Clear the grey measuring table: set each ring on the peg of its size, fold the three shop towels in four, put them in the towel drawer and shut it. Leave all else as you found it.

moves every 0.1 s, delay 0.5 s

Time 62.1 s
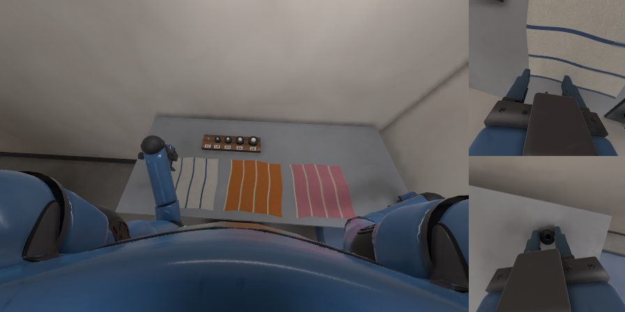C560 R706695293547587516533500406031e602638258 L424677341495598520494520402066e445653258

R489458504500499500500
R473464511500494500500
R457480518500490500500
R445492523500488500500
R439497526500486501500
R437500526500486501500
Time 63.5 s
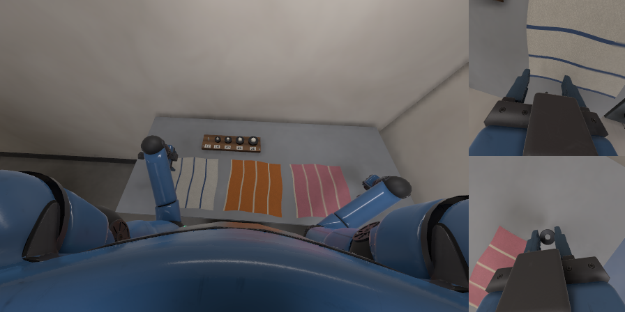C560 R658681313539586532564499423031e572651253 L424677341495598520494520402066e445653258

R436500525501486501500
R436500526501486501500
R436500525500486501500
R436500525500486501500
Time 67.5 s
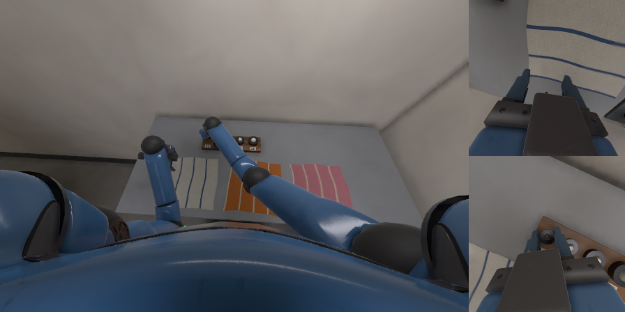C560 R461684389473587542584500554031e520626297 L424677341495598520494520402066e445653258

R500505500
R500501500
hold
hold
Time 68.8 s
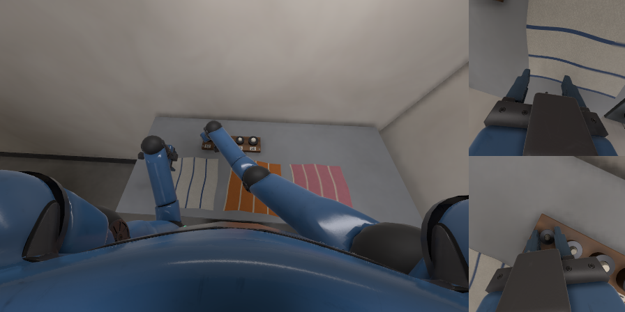C560 R461690389473587542584500555031e519625298 L424677341495598520494520402066e445653258

R511479492496487493500 L510507551491499498500
R516493489494480489500 L511507551491499497500
R519500486493476488500 L511507550492499497500
R520502484492475487500 L508504537494500498500
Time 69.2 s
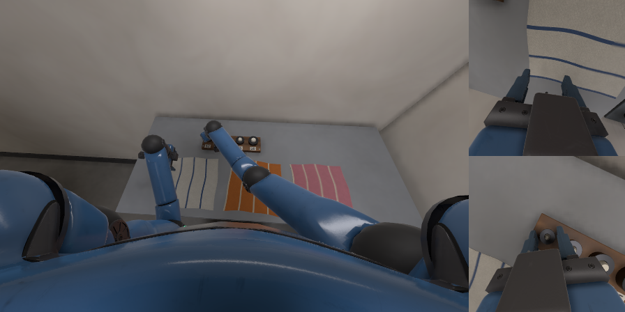C560 R461688389473587542584500555040e520626298 L424677342495598519494519402066e445652260

R521503484492475487500 L504500517
R522504484493475487500 L501499503
R523505483493474487500
R523504483492475487500
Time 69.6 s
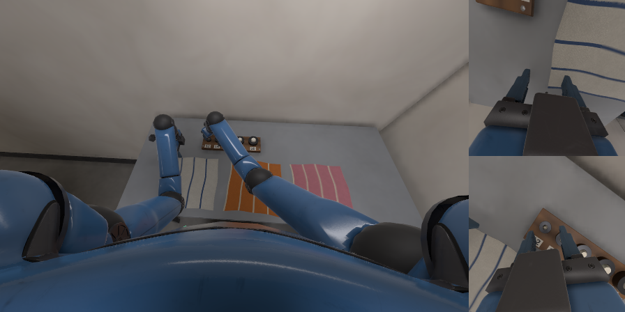C560 R466679385474591533573496569057e522627297 L428681364499600505496505400066e441645285

R523504485492475487500
R518503489494481490500
R508502494497491495500
R502500498
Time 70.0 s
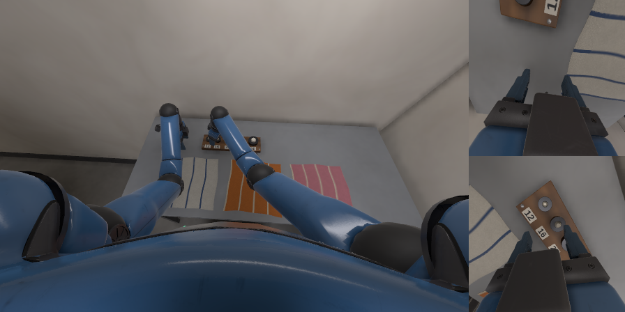C560 R475680378484598514540494591066e523626300 L430682373500600499496499400066e441639296

hold
hold
B497501500
B487503500
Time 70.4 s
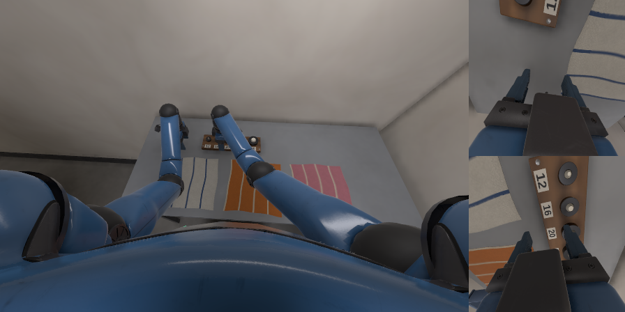C560 R484682372499600500505500600066e523624301 L430682373500600500496500400066e441640296

B474507500
B461511499
B451513499
B445514499
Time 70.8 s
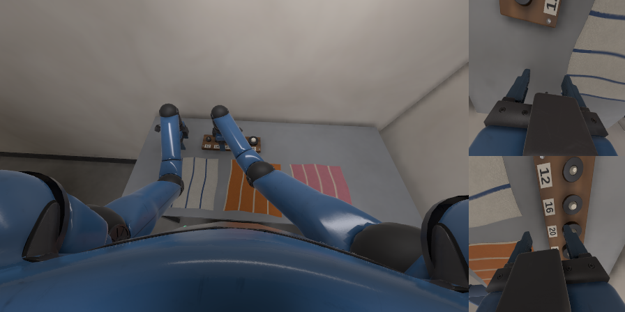C560 R485682372500600500503500600066e523624302 L430682374500600500496500400066e441640296

B443515500
B444515499
B449514499
B457512499
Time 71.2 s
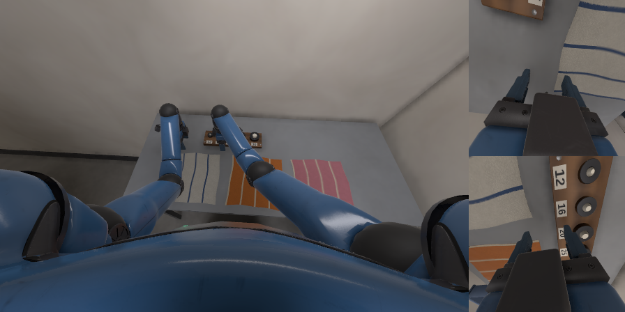C561 R484683370500600499503501600066e522624299 L430682372500600499496499400066e440639294

B467509500
B480505500
hold
hold
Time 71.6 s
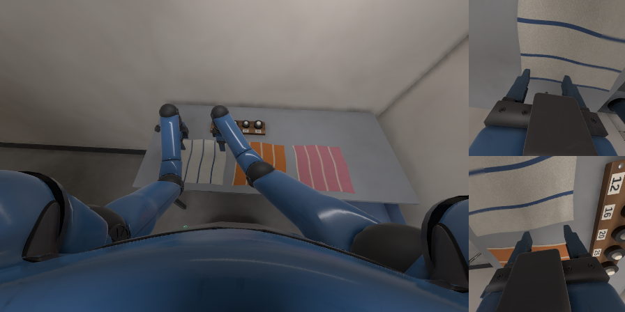C560 R485682372500600500503500600066e523624302 L431682374500600500496500400066e441640297

hold
hold
hold
hold
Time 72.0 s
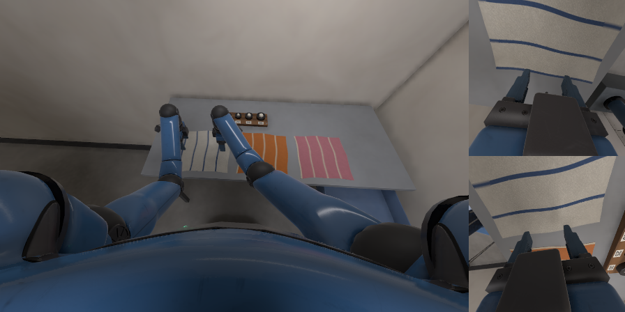C560 R485682372500600500503500600066e524624303 L431681374501600501496501400066e442640298

hold
hold
hold
R500514501 L500514501
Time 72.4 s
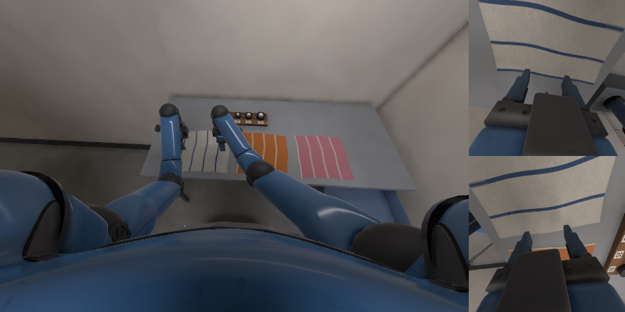C561 R485683371500600499503501600066e523624300 L430682373500600500496500400066e440640295

R499526501 L498526501
R499528500 L498529500
R499525501 L499526501
R499519501 L499520501
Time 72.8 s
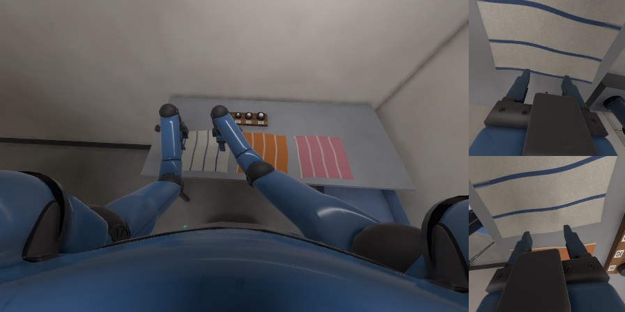C560 R485682372500600500503500600066e523624302 L430682374500600500496500400066e441640296

R500512500500501500460 L500512501500500501460
R500507499500501500460 L500506500500500501460
R500504500500500500460 L500504499500500500460
L500504499
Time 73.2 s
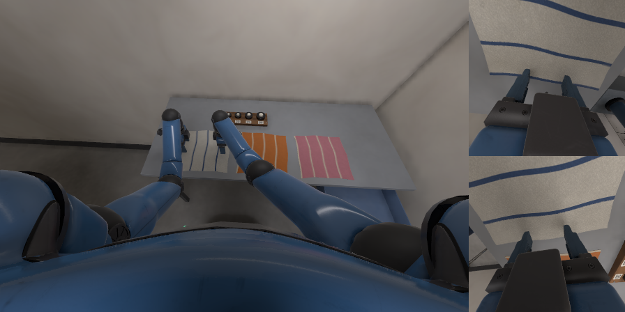C560 R485691372500600500503500600066e522623303 L430691374500600500496500400066e441640295

hold
R500504500500500500490 L500504500500500500490
R501504499500500500490 L500504500500500500490
R501504499500500500490 L500504499499500499490
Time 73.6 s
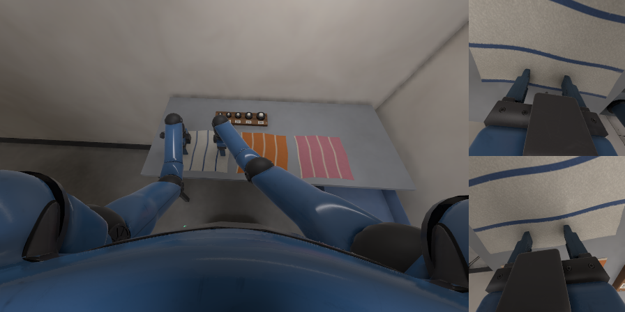C560 R484697372500600500504500600066e521621304 L430697375499600500496500400066e441640296

R501504499499500500490 L500504499499500499490
R501504499499500500490 L500504499500500500490
R500504499500500500490 L500504499500500500490
R500504499500500500490 L500504500499500500490
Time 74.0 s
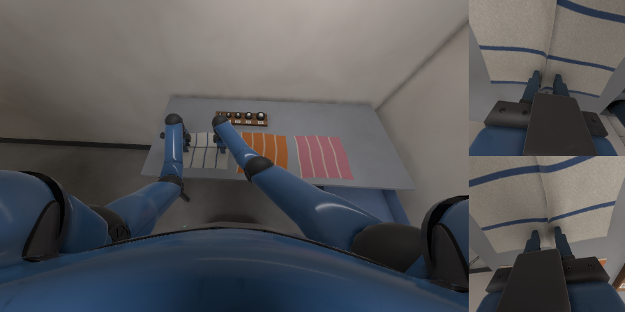C560 R484697373500600500504500600026e521620305 L430697375499600500496500400027e441640296

R501504500499500500492 L500504500499500500490
R501504500499500500490 L500504500500500500490
R501504499500500500490 L500504499500500499490
R501504499500500500495 L500504499499500499493
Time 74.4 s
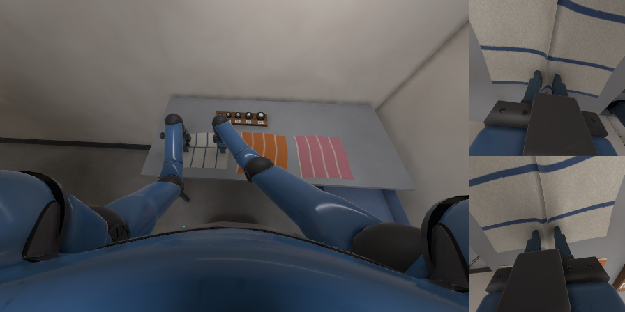C560 R484697373500600500504500600023e521621305 L430697375500600500496500400022e441640296

L499504499499500500493
R500504499499500500495 L499504500500500500490
R500504499499500500495 L500504500500500500493
R501504500 L500504500499500500495
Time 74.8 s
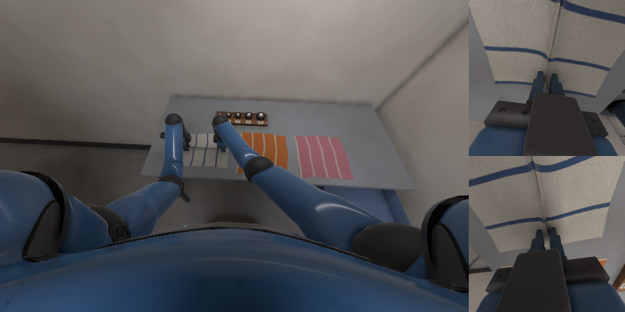C560 R484697373500600500504500600008e521620305 L430697375499600500496500400013e441640296

hold
hold
hold
hold
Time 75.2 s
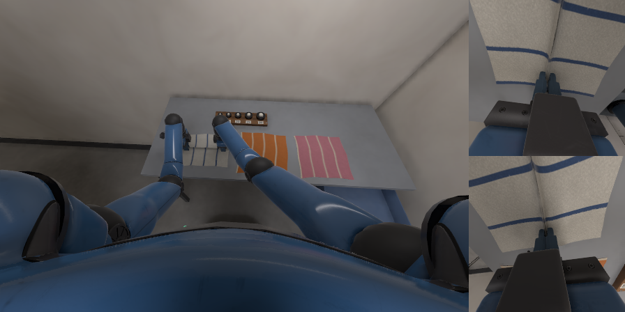C560 R484697373500600500504500600003e521621305 L430697375500600500496500400005e441640296

R501485506502500500500 L500485506502500500500
R500466512504500500500 L500466512505500500500
R500456515505500500500 L501456514506500500500
R501456513505500499500 L501456513505500500500
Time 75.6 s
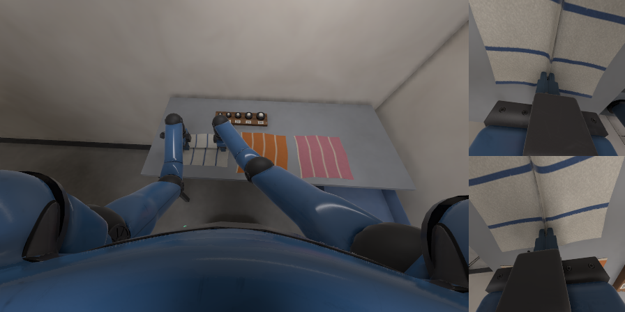C560 R484697373500600500504500600004e521621305 L430697375500600500496500400003e441640296

R501455513505500499500 L501455513505500500500
R500458512505500500500 L501457512506500499500
R499469505506500500500 L500468505508500499500
R499482494508500499500 L499482494509500500500
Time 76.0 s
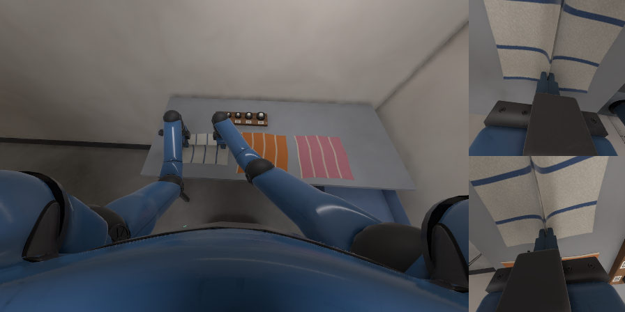C560 R484690375500600503504497600004e522622303 L430690377500600504496504400003e441640296

R499501482509500499500 L500502482508500500500
R499518474508500499500 L500518474508500499500
R499526471508500499500 L499526471508500499500
R498527471508500500500 L498527472507500500500
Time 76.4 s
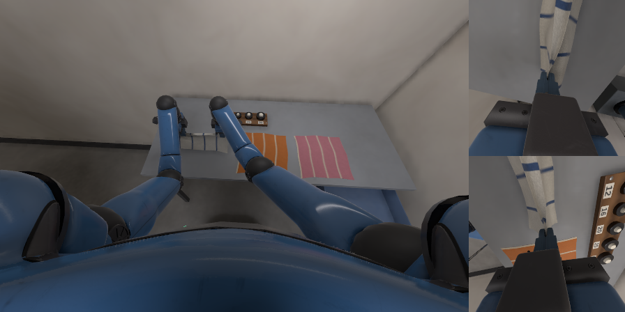C560 R484671381500599511504489599004e522621305 L430670383500599512496512401003e440637300

R499527471508500500500 L499527472507500500500
R499527472508500500500 L499526472507500500500
R499526472508500500500 L499526472507500500500
R499526472508500499500 L499525471508500499500
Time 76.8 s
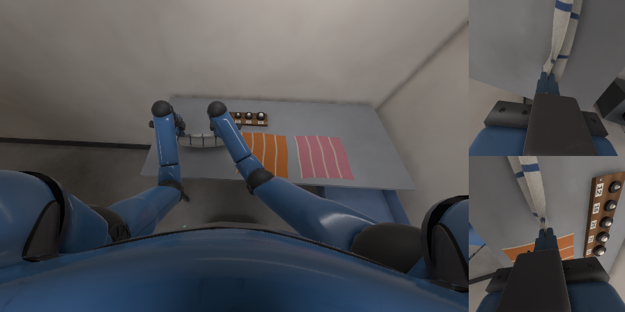C560 R484670374501597523504477597004e524630294 L430670376501597525496525403003e441644289

R499526471508500499500 L499525471508500499500
R499524473507499500500 L499524474507500500500
R500514484504499500500 L499515484
hold
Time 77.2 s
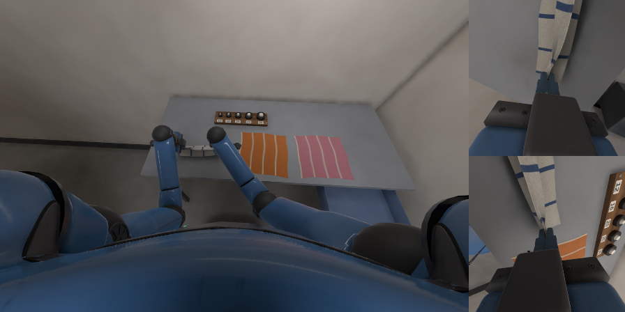C560 R483682362501594535504465594004e529642278 L430682364501594535496535407003e444651268

L500501500500500500500
hold
hold
hold
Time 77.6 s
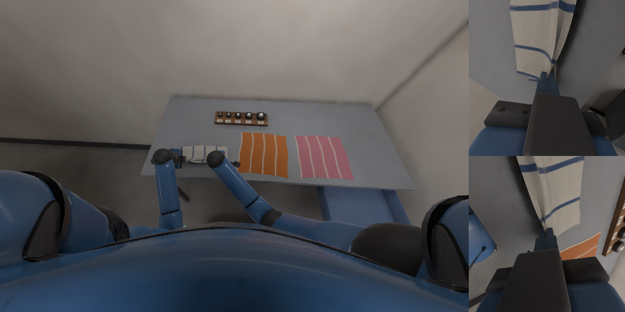C560 R483693350502589546503454589004e536649264 L429693352502589546496546411003e447653249

hold
R500500499
R499501499
hold
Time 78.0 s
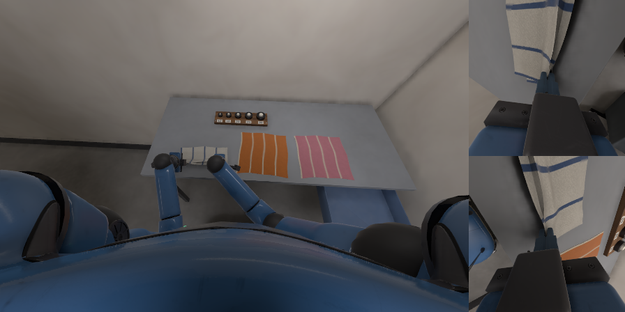C560 R483694348502588547503453588004e536649263 L429694350502588547496547412003e448653246

L500500499
hold
hold
hold
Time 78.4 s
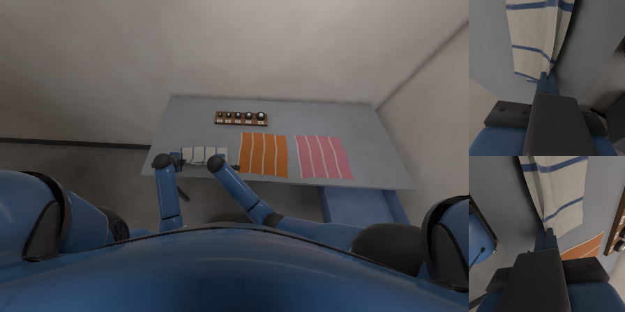C560 R483694348502588547503453588004e536649263 L429694350502588547496547412003e448653246

R500498499500501500522 L500499500500500500523
R500496499 L499497499
R500495499 L499496499
R501493497500499500540 L501494498500499500540
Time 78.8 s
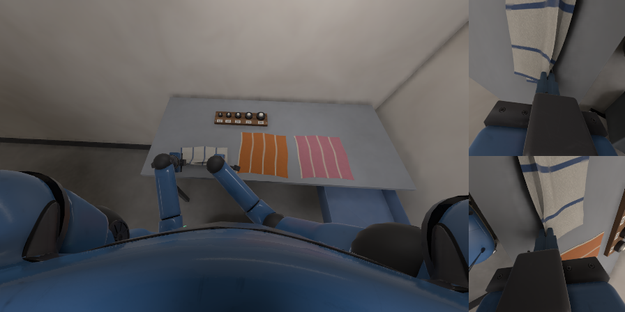C560 R483694348502589547503453588004e536649263 L429694350502588547496547412003e448653246

R507482491499500500540 L503482493499496499540
R516472488498501500534 L506473489498491498540
R531478496495501500500 L511480496495481495534
R545491507493501501500 L516494507492472493500
